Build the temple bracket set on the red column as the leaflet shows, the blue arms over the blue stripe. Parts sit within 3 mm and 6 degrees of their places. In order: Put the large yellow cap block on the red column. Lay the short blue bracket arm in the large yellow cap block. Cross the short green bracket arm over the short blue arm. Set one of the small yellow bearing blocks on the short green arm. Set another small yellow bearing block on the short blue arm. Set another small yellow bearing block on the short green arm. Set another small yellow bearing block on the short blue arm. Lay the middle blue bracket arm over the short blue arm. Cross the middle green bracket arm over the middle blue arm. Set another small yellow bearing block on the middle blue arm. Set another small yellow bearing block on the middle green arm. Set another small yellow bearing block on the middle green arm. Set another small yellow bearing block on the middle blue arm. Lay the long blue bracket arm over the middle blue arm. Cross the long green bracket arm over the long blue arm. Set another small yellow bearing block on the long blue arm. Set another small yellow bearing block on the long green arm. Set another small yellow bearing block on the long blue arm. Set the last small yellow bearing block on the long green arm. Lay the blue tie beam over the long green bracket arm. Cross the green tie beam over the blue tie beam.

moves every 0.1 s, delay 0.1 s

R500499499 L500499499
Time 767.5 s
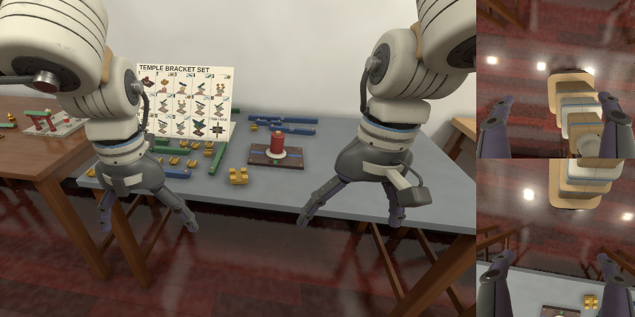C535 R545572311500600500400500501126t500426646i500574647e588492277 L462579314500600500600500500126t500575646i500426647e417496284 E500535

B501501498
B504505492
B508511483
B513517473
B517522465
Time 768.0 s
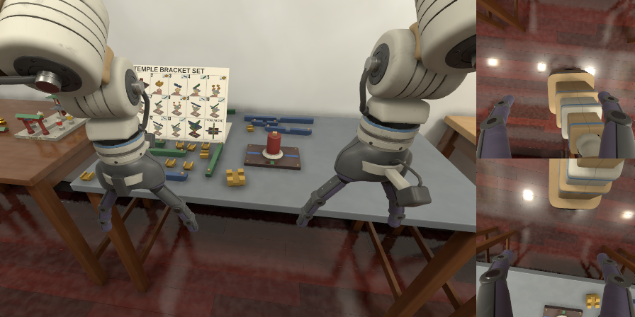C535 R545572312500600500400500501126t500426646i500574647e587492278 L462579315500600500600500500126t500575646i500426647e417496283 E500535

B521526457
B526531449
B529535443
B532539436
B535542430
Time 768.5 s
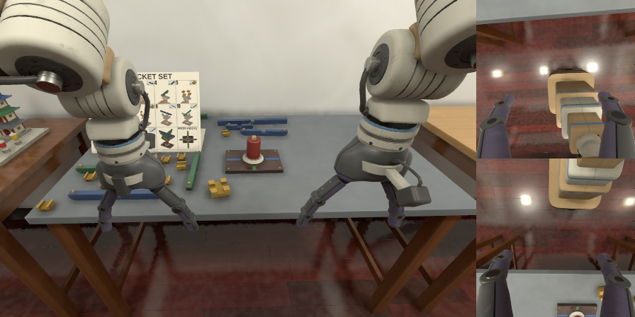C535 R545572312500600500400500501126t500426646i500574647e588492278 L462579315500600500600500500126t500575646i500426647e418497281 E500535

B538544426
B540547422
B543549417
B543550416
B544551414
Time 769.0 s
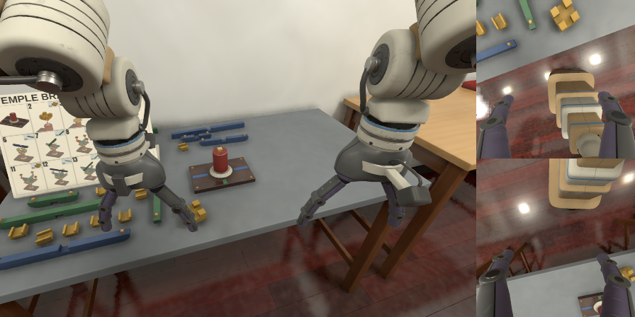C535 R545572312500600500400500501126t500426646i500574647e589492278 L462579315500600500600500500126t500575646i500426647e419497279 E500535

B543550415
B544550416
B543550417
B542549419
B538545425
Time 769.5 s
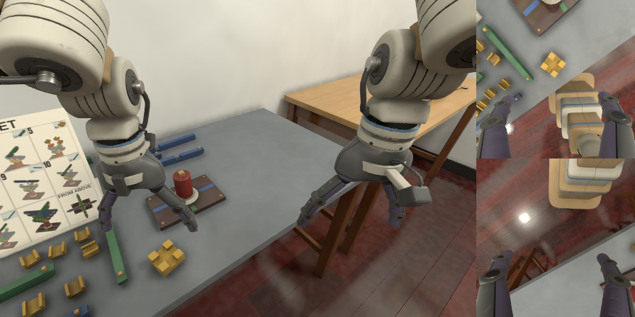C535 R545572312500600500400500501126t500426646i500574647e589492278 L462579315500600500600500500126t500575646i500426647e419496280 E500535

B536542429
B534539434
B531537439
B527533446
B523528453
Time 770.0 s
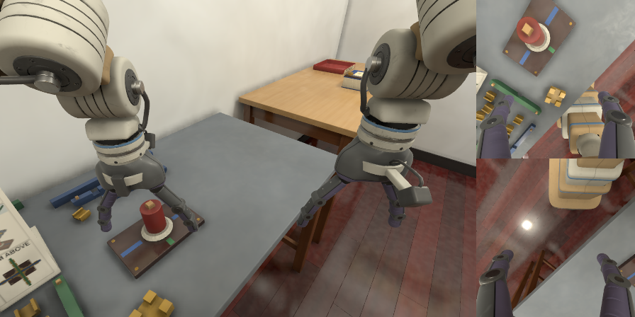C535 R545572311500600500400500501126t500426646i500574647e589492277 L462579314500600499600500500126t500575646i500426647e418496280 E500535

B519523462
B514519471
B510514478
B506508487
hold
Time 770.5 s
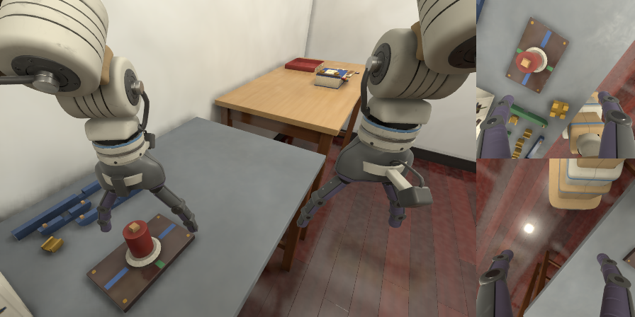C535 R545572311500600500400500501126t500426646i500574647e588492277 L462579314500600500600500500126t500575646i500426647e418496283 E500535

hold
hold
hold
hold
E500505
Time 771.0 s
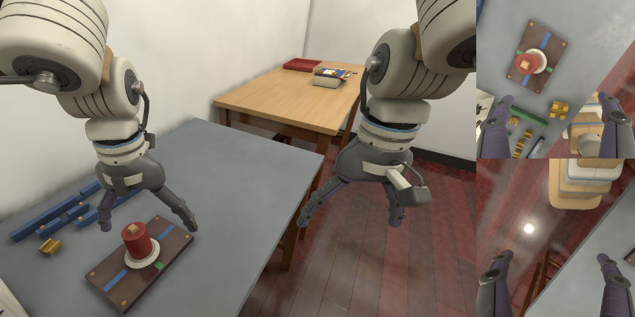C535 R545572311500600500400500501126t500426646i500574647e588492277 L462579314500600500600500500126t500575646i500426647e418496284 E500535

E500525
E500552
E500573
E500573
E500552
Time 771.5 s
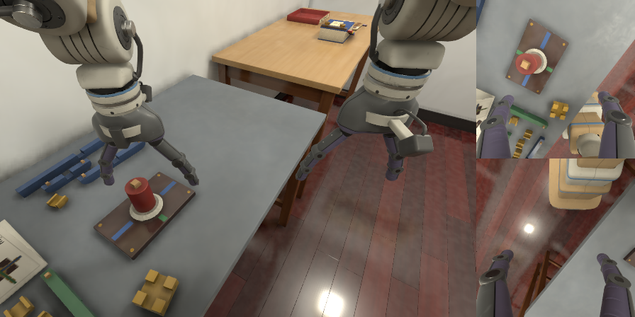C547 R545568314500600500400500501126t500426646i500574647e588487279 L462575317500600500600500500126t500575646i500426647e418492286 E500547

hold
hold
hold
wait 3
L500500497500499500500t500495500i500506500
L500502494500497500500t500488500i500512500
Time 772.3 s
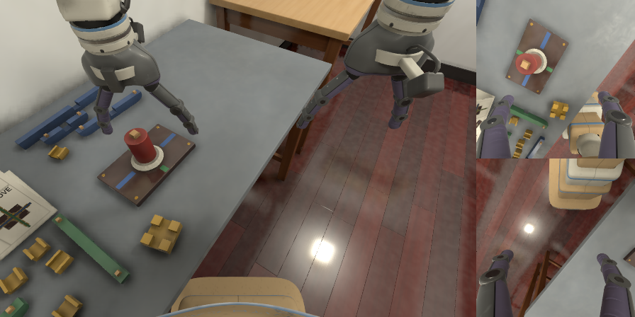C555 R545565316500600500400500501126t500426646i500574647e588485281 L462572319500600500600500500126t500575646i500426647e418490288 E500554

L501505488500492500500t500488500i500512500
L501509482500487500500t500490500i500511500
L501512478500481500500t500493500i500511500
L501514475500476500500t500495500i500511500
L501515474500473500500t500495500i500511500
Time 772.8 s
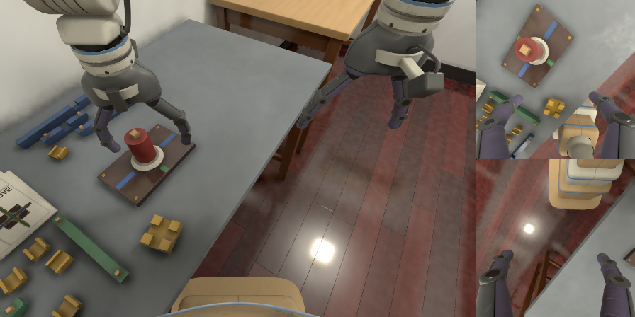C555 R545565316500600500400500501126t500426646i500574647e588485281 L462576312500600500598500518100t500559646i500443647e415492289 E500554

L501515475500472500500t500494500i500511500
L501516476500471500500t500493500i500504500
L501516477500471499500t500492500i500504500
L501516477500471499500t500492500i500503500e501508505
L501517476499471500500t500501500i500504500
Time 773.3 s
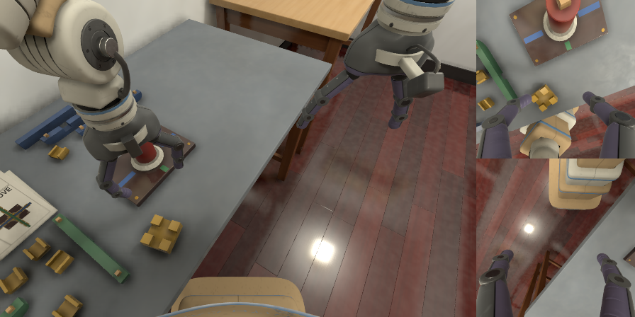C555 R545565316500600500400500501126t500426646i500574647e588485281 L463585300500600501578500563078t500549646i500455647e412497292 E500554

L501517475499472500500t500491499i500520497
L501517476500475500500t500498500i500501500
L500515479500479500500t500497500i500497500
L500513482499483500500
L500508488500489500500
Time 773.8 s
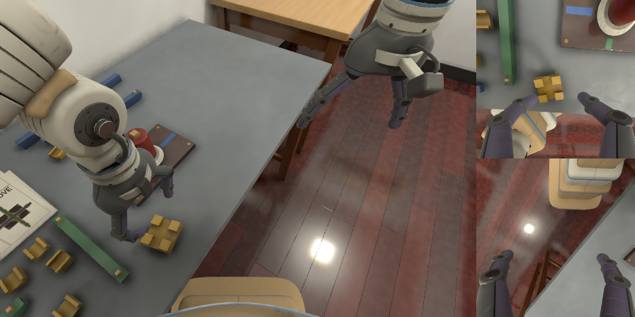C555 R545565316500600500400500501126t500426646i500574647e588485281 L463594288500600500541500591064t500543646i500462647e415502296 E500554

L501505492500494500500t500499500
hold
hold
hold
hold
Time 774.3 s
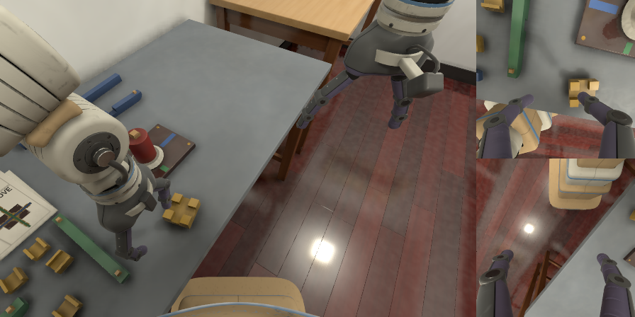C555 R545565316500600500400500501126t500426646i500574647e588485281 L464597285500600500530500595067t500542646i500458647e417504297 E500554

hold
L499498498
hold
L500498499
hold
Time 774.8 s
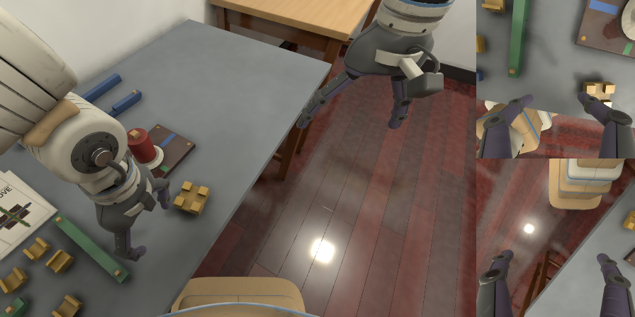C555 R545565316500600500400500501126t500426646i500574647e588485281 L463597285500600500530500595067t500542646i500458647e417503297 E500554

hold
L501499501
L504498504
L508498511
L513498519500501500500
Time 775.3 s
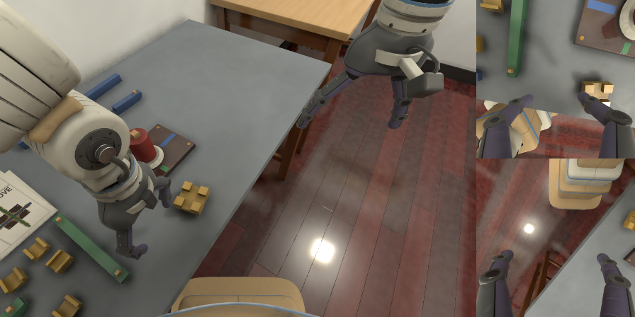C555 R545565316500600500400500501126t500426646i500574647e588485281 L464597286500600500530500595067t500542646i500458647e418503297 E500554

L518499526
L520499530501501500500
L518500529
L515500524e514501502
L510500516
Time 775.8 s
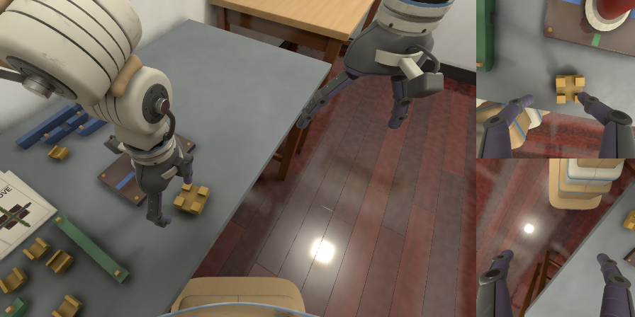C555 R545565316500600500400500501126t500426646i500574647e588485281 L473597299500600499532501595067t500542646i500458647e424505299 E500554

L505499508
L502499503
hold
hold
hold
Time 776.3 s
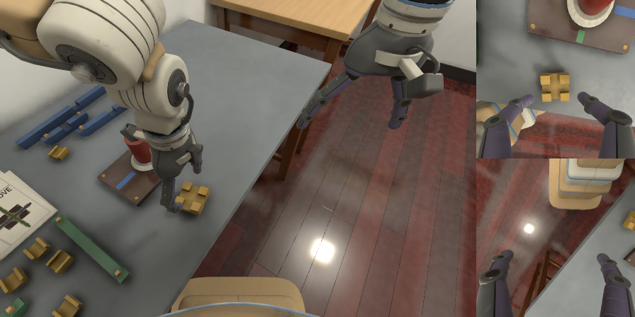C555 R545565316500600500400500501126t500426646i500574647e588485281 L476597304500600500532500595067t500542646i500458647e427506299 E500554

L499503499
L499508499
L500514498
L500517498
L500518499
L499517499
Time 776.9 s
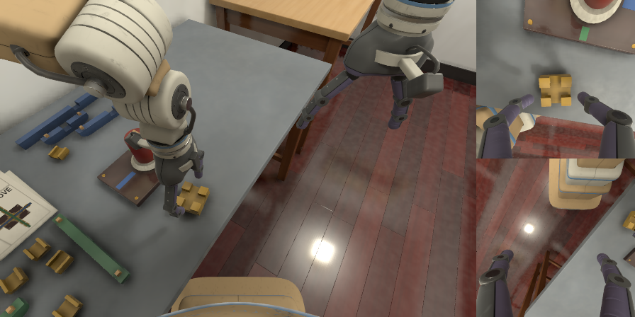C555 R545565316500600500400500501126t500426646i500574647e588485281 L476603304500600500532500595067t500542646i500458647e428509301 E500554

L500513499
L500509499t500495500i500505500
L499506499
L499503499t500495500i500505500
Lt500495500i500505500
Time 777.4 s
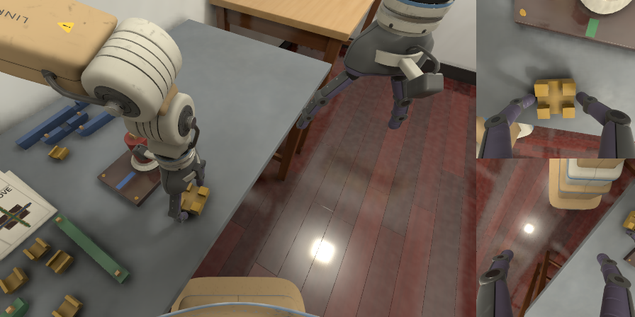C555 R545565316500600500400500501126t500426646i500574647e588485281 L476610304500600500532500595061t500539646i500461647e429514302 E500554

Lt500495500i500505500
Lt500495500i500505500
Lt500499500i500502500
Lt500493498i500510498
Lt500487497i500519496
Lt500483496i500525494
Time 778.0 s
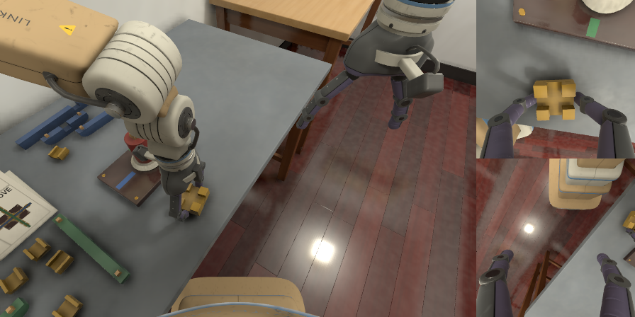C555 R545565316500600500400500501126t500426646i500574647e588485281 L476610304500600500532500595052t500534646i500465647e429515302 E500554

L500498499t500485496i500524494
L500497499t500483496i500525494
L500495499
L500491499
L499482499
L499472499500499500500
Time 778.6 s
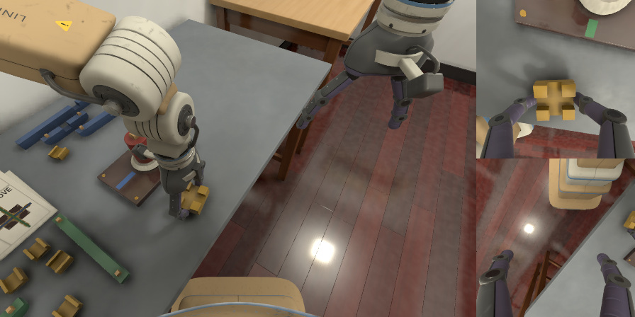C555 R545565316500600500400500501126t500426646i500574647e588485281 L476609304500600500532500595050t500533646i500466647e429513302 E500554

L497464501500491500500
L495461504500482500500
L491460508499476500500e488475487
L486464511499473500500e488473484
L482469514500470500500e486479486
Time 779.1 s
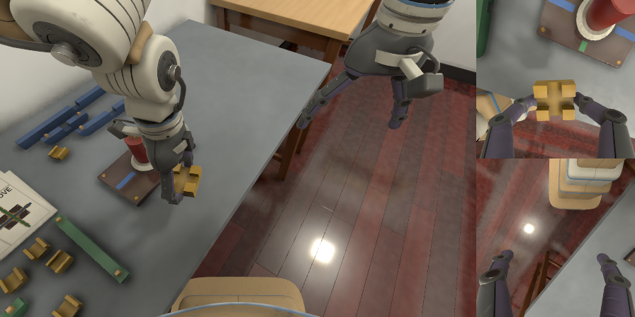C555 R545565316500600500400500501126t500426646i500574647e588485281 L474591306500600500510500599050t500533646i500466647e424502297 E500554

L480473515500469500500e487482487
L478479517500470500500e488486488
L476483519500470501500e488492492
L473488520500470501500e490495494
L473492521500471501500e492495494
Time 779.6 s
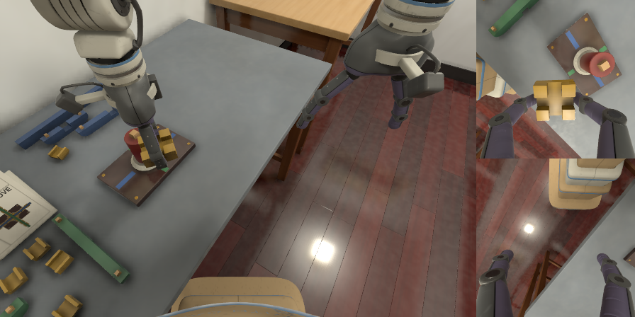C555 R545565316500600500400500501126t500426646i500574647e588485281 L463578315500600500457500590050t500533646i500466647e416493290 E500554

L472495523500472500500e492499497
L473497523501474500500
L476499520501479501500
L481502516500485501500
L489505509500492500500
